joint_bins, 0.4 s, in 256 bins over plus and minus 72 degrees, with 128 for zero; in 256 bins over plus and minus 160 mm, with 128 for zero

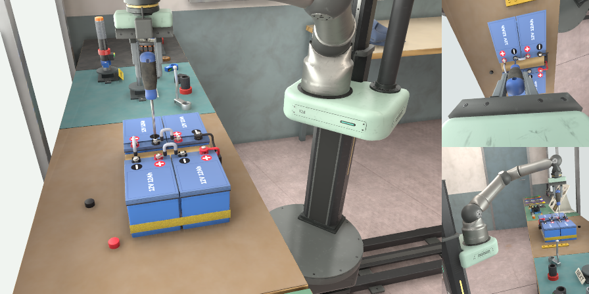R joints -23 65 -95 79 -114 -99 77, 580 -191 1047, 1 0 -100, -69 72 -1, 31. Torso joints 484. Camera 1133 392 1312, -70 -51 -50, -58 81 -1

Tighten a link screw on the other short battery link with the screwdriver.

128 131 124 128 131 125 200 2 128
